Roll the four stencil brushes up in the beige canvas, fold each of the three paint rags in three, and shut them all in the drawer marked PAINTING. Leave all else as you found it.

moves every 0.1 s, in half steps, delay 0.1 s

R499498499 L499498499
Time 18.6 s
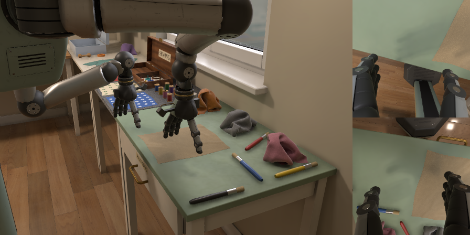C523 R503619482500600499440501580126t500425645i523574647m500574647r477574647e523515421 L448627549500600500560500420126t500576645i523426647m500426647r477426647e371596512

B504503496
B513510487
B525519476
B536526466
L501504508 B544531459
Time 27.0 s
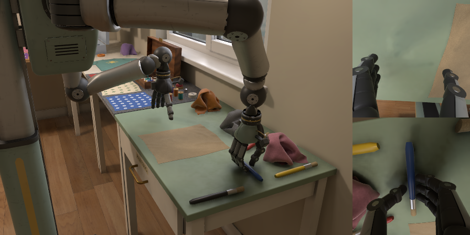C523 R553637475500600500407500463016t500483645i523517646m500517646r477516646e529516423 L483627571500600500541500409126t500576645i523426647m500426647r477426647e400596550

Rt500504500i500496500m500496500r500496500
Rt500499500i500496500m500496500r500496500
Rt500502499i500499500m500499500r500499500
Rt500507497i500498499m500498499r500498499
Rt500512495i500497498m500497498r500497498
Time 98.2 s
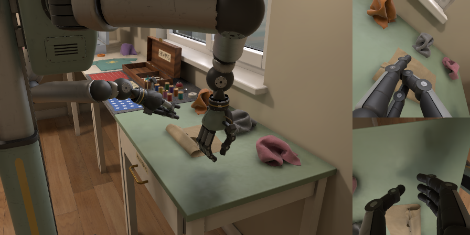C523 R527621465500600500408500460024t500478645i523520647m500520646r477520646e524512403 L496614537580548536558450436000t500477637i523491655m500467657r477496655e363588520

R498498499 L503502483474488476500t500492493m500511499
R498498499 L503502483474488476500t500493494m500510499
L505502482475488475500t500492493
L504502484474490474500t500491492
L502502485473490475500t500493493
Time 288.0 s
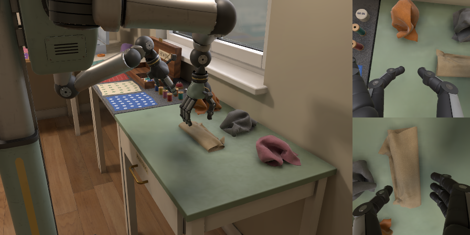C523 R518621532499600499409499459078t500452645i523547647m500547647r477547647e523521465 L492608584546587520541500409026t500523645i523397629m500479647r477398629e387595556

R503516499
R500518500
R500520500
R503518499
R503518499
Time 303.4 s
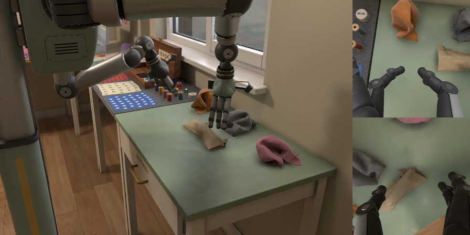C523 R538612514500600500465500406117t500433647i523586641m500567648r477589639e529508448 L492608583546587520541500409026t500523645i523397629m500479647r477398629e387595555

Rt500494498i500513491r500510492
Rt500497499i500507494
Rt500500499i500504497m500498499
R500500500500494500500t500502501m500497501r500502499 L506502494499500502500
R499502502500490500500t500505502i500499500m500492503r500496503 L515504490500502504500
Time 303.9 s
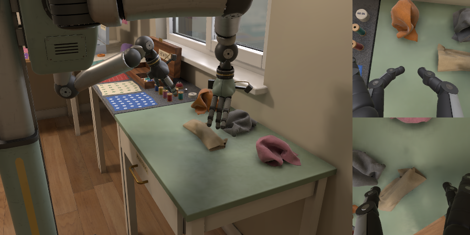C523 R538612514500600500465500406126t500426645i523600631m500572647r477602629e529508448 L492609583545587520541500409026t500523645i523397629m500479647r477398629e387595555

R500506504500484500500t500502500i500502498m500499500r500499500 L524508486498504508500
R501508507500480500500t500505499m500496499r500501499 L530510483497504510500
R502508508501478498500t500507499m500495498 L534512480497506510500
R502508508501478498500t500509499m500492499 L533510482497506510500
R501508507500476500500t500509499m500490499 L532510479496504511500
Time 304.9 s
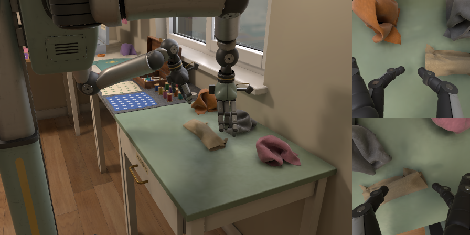C523 R540617518500600501504501400089t500443645i523600632m500549647r477600632e528508454 L509615574530595512533502406026t500523645i523397629m500479647r477398629e409593560

R501508507501478498500t500508500m500494500 L532510479499506511500
R501508507501478498500t500509500m500494500 L533510482497504510500t500501500m500499500
R502508508500476500500t500509500m500491500 L534512480497504510500
R502508508500476500500t500509500m500489500 L532512479497506510500
R500508509500478500500t500508500m500488500 L531512481496506511500
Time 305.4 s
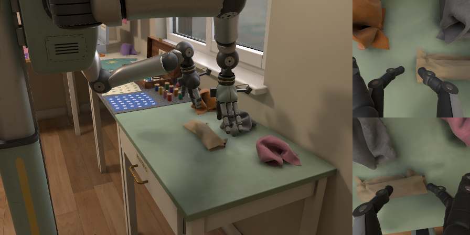C523 R540620521500600501525501403067t500454645i523600632m500539647r477600632e527509458 L519619569521597509529503404027t500523645i523397629m500478647r477398629e421590558

R498510508502478501500t500508500m500488500 L529514482497504510500
R499514506503480499500t500509500m500488500 L526516483497504510500
R499518506501482498500t500510500m500495500 L522518482497506510500
R498522508500486500500t500511500m500495500 L516520484494506510500
R496526507500490500500t500512500 L512524484494504510500
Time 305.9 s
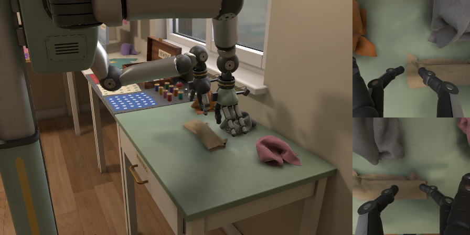C523 R541624523499600502543502410041t500466645i523600632m500524647r477600632e526510461 L526624564511599504524502403028t500523645i523397629m500478647r477398629e432586554

R494528506501492498500t500503499i500502498m500494499r500502498 L508526486494504510500
R494528506501490498500t500501499i500503497m500499500r500503497 L505526487494504510500
R495524504500492500500t500503500 L504520489495504509500
R496516502500496500500t500502500i500503497m500499500r500503497 L502514492497502505500
R497506501500498500500t500506499i500501499m500494498r500501499 L500506496
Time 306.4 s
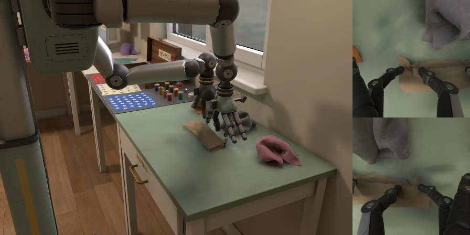C523 R540631525499600502550502414031t500473645i523600632m500521646r477599632e524515465 L528631561501600499520499402028t500523645i523397629m500478647r477398629e439583549

R497500501t500502500i500503497m500501500r500503497
Rt500502500i500503498r500503498 L498498499
hold
Ri500504496r500504496
Ri500502498
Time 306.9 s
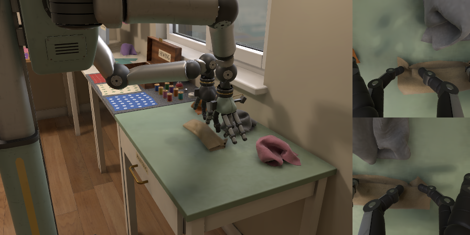C523 R540632525499600502551502414028t500476645i523601631m500521646r477601631e524516465 L528632560501600498520498402028t500523645i523397629m500478647r477398629e440583549

R498500499 L497500501
R498504499 L497502501
R497506501 L497506501
R497510501 L498510499
R496512500 L497512498
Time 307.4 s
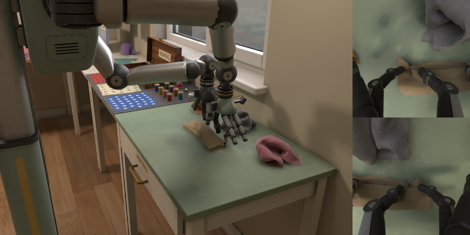C523 R540633525499600502551502414028t500476645i523602629m500522646r477603629e524516466 L528633561501600498520498402028t500523645i523397629m500478647r477398629e440583549

R497512498 L497512498
R497510498 L496510500
R495512497 L496510500
R495510497 L497508498
R495508497 L497506498
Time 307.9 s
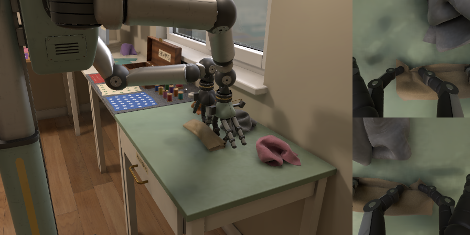C523 R539637525499600502551502414028t500476645i523602629m500522646r477603629e523519467 L528636560501600498520498402028t500523645i523397629m500478647r477398629e439584548

R497504498
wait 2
Lt500499500m500501500
Rt500504499i500498502m500495499r500498502 Lt500496499i500502502m500506499r500502502
Rt500507498i500494505m500491498r500495504 Lt500493498i500506505m500509497r500506505
Rr500494505 Lm500509498
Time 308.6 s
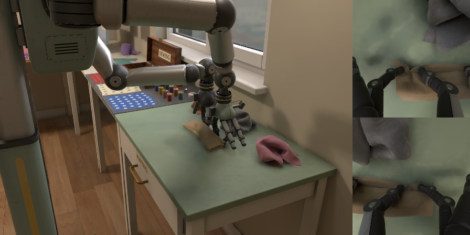C523 R539638525499600501551502414027t500476645i523602629m500521646r477603629e523520467 L528637560501600499520499402026t500523645i523397629m500479646r477398629e439584547

Rt500505499i500494505m500493499r500494505 L498502499t500494498i500506505r500506505
Rt500505499i500494505r500494505 Lt500495499i500506505m500504499r500506505
R497498501i500493505m500496499r500494505 Li500506505m500503500r500507505
Rt500504499i500493505m500497499r500493505 Lt500496500i500507505r500507505
Rt500504500i500494504m500497500r500493504 Lt500497500m500502500r500507504
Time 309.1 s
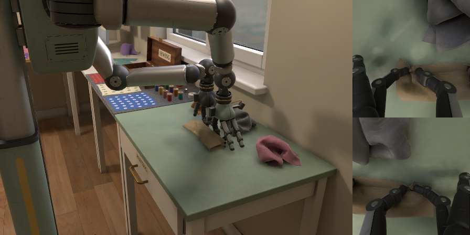C523 R539638525499600502551502414010t500483643i523594637m500511644r477594636e523520467 L528637560501600498520498402010t500516643i523406636m500489644r477407637e439584547

Ri500494504m500498500r500493504 Lt500497500m500503500r500507504
Rt500503500m500498500r500493504 L497500498t500497500i500503502r500506504
Rt500503500m500497500r500493504 Lt500497500i500503502m500503500r500506503
Rt500503500r500493504 L498500499t500496500m500503499
R497498501t500503500m500497500 Lr500502501
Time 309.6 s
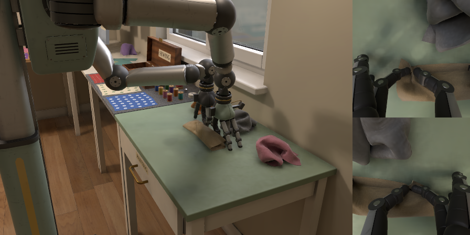C523 R539638525499600502551502414003t500487643i523585642m500508644r477584642e523520467 L528637560501600498520498402004t500513643i523412641m500492644r477416643e439584547

Rt500503499m500497499r500496502 Lt500496499m500503499r500503501
Rt500504499m500497499 Lm500503499
Rm500497499
L498500499r500502501
Lm500503500
hold
Rt500503500 L498500499
Lt500497500m500503499
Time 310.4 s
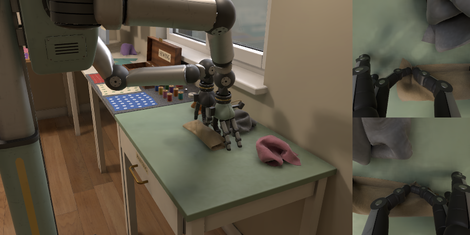C523 R538638525499600502551502414000t500491643i523585642m500505643r477579645e523520467 L528637560501600498520498402000t500511643i523414642m500494644r477422645e439584547

Lt500496500
Rm500497499
R498500499t500503499 Lt500496499m500504498
Rm500496499 Lt500496499m500505498
hold
hold
Rm500496499
Rt500504499
hold
hold
Rm500495498
hold
Rm500494498
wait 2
R500496500t500505498 L497498501
R500494500 L497494501
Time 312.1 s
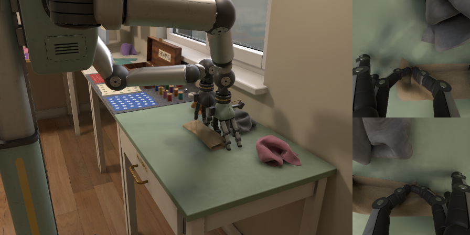C523 R538638525499600502551502414000t500491644i523585642m500505645r477578645e523520467 L528637560501600498520498402000t500510644i523414642m500493645r477423645e439584547

R500490500 L500492500
R500488500 L500490500m500506498
R500488500 L498490499
R500490500 L498490499
R502490501 L500490500t500495499
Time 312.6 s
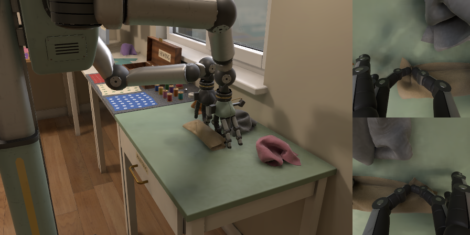C523 R539636526499600502551502414000t500491644i523585642m500505645r477578645e523518467 L528635560501600499520498402000t500510644i523414642m500493645r477423645e439584548

R502490501 L500490500t500495498
R502490501 L498492499
R500490500 L498492499m500507497
hold
hold
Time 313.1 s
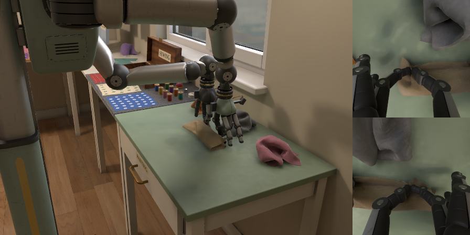C523 R540633526499600502551502414000t500491644i523585642m500505645r477578645e523517467 L528633560501600498520498402000t500510644i523414642m500493645r477423645e439583548

hold
R498498496498508499500t500502499i500502499m500496498r500502499
R495496493497514498500t500492501i500508495m500508501r500511494
Rt500481501i500515489m500521501r500516491
R498498496498504499500i500513490m500524501r500521486
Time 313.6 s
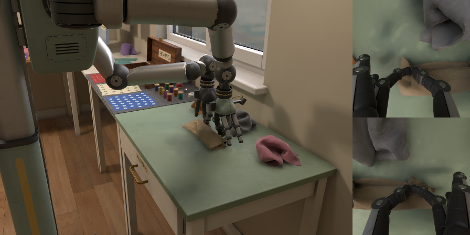C523 R539633525500600500545500411002t500489644i523589640m500508645r477584643e523517467 L528633560501600498520498402000t500510644i523414642m500493645r477423645e439583548

Rt500483501r500516488
Rt500489500r500508493
Ri500504496r500504496
hold
hold
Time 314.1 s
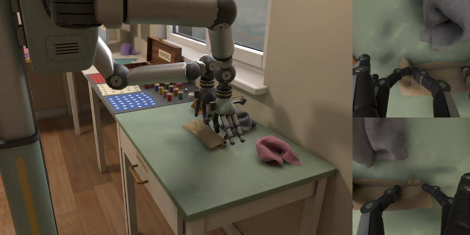C523 R539633525500600500545500410043t500469645i523599633m500530646r477602630e523517467 L528633560501600498520498402000t500510644i523414642m500493645r477423645e439583548

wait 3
R497500501
R496502502500502500500
R495506504500504500500
R497508505
R495510504498504499500
R494510503
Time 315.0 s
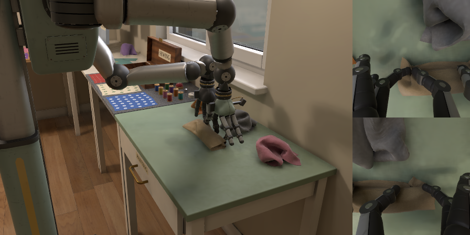C523 R539635526500600500543500410044t500468645i523598633m500530646r477602629e522518468 L528633560501600498520498402000t500510644i523414642m500493645r477423645e439583548

R493510501
R494510499
R495508497
R497504498
hold
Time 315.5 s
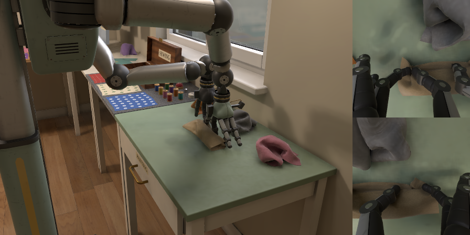C523 R538638526500600499542499409044t500468645i523598633m500530646r477602629e522521469 L528633560501600498520498402000t500510644i523414642m500493645r477423645e439583548

R497502498
hold
R497502498500500500500m500500501
Rt500502500m500499500
Rm500498500
Rt500505499i500502498m500492499r500497503
Rt500507499i500498501m500490498r500494505
Rt500507499i500496503m500491498r500494505
Rt500507499i500495504m500493499r500494505
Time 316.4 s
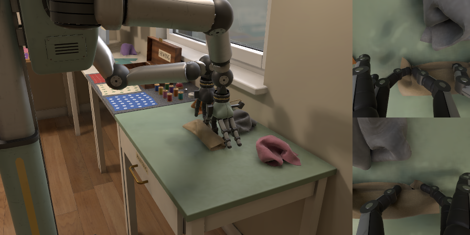C523 R538638527500600499542499409035t500471644i523596635m500524645r477600631e522521469 L528633560501600498520498402000t500510644i523414642m500493645r477423645e439583548

Rt500506499i500497502m500495499r500494505
Rt500506499m500495499r500493505
Ri500499501m500496500r500493504
R498500496t500504500i500497502m500496500r500493504
Rt500504500m500497500r500493504
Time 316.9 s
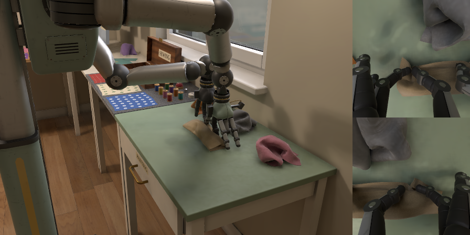C523 R538638527500600499542499409019t500479643i523590639m500516644r477590638e522521469 L528633560501600498520498402000t500510644i523414642m500493645r477423645e439583548

Rt500504500i500498501m500497500r500493504
Rt500504500m500497500r500493504
R499500497t500504500i500499500m500497500r500493503
Rt500504500i500497501m500497500
Ri500496502m500497499
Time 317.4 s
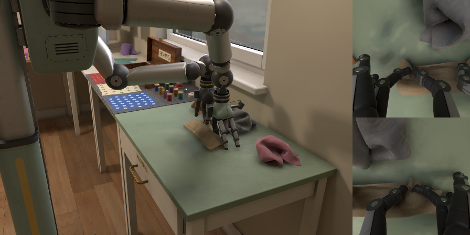C523 R538638526500600499542499409011t500483643i523587641m500512644r477581644e522521469 L528633560501600498520498402000t500510644i523414642m500493645r477423645e439583548

Rt500504499i500495503m500497499
R499500497t500504499i500495503m500497499
Ri500496502
Ri500499500m500498500
Rt500503500
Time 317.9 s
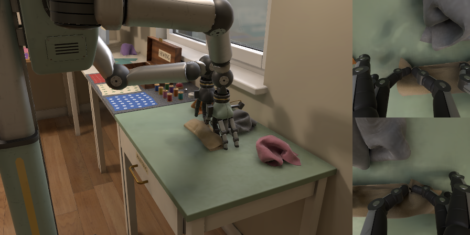C523 R538638526500600499542499409004t500486643i523580645m500508643r477578645e522521469 L528633560501600498520498402000t500510644i523414642m500493645r477423645e439583548

Ri500499500m500498500
Rt500504500i500497501
Rt500504499m500498500
Rt500504499m500498500
Rt500505499
Rm500498500
Rm500498499
Rt500505499m500497499
hold
hold
Rt500505498
Rm500496499
hold
hold
Rt500506498
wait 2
R500500496
R500498496 L497496501
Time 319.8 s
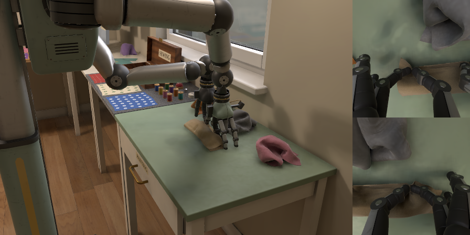C523 R538638527500600499542499409000t500488644i523577645m500506644r477578645e522521469 L528633560501600498520498402000t500510644i523414642m500493645r477423645e439583548

R499494497 L497496501501498498500
R498490499 L497496501501496498500
R500488500m500495498 L498494499
R501486498 L497492498501496498500
R501484498 L497490498499494497500
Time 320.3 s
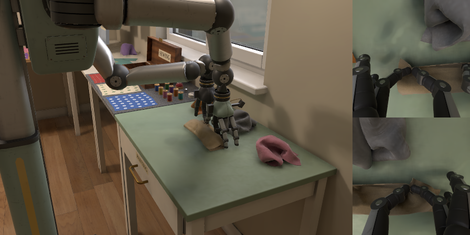C523 R538636526500600499542499409000t500489644i523577645m500506644r477578645e522520469 L528632560502600499522499402000t500510644i523414642m500493645r477423645e439583548

R500480500 L496488500500494496500
R500478500 L497484498502494497500
R498476499 L495482497502492497500
R500474500 L497480498502492497500
R501474498 L494482499502492497500
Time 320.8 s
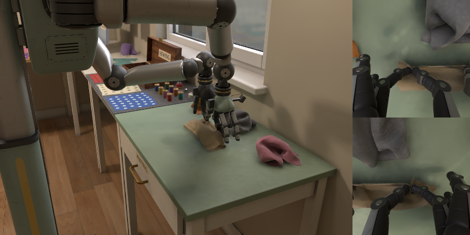C523 R539631526500600499542499409000t500489644i523577645m500506644r477578645e523516468 L528629559505600500528498404000t500510644i523414642m500493645r477423645e437584549

R499476497 L496482500501492494500
R498476499 L495482497501492494500
R499476497 L495480497503492495500
R498478496 L494480499502492497500
R497478498 L494480499500492496500
